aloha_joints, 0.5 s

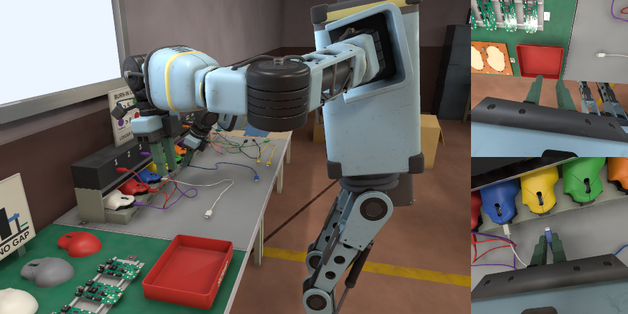R joints 55 0 -55 70 16 -82 52, 553 0 75, 42 0 -91, -1 -100 0, 12. L joints 81 70 -69 99 87 -102 18, 406 443 247, -14 2 -99, -17 -99 0, 28. Torso joints 508. Base. Camera 83 1078 526, 24 -91 -35, -97 -25 -1
[1.407, 1.216, -1.199, 1.725, 1.514, -1.782, 0.321, 0.25, 0.952, 0.003, -0.961, 1.227, 0.287, -1.438, 0.901, 0.11, 0.508, 0.000, 0.000, 0.000]

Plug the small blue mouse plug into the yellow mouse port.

[1.407, 1.216, -1.199, 1.724, 1.515, -1.781, 0.321, 0.25, 0.952, 0.004, -0.962, 1.219, 0.289, -1.426, 0.893, 0.00, 0.508, 0.000, 0.000, 0.000]
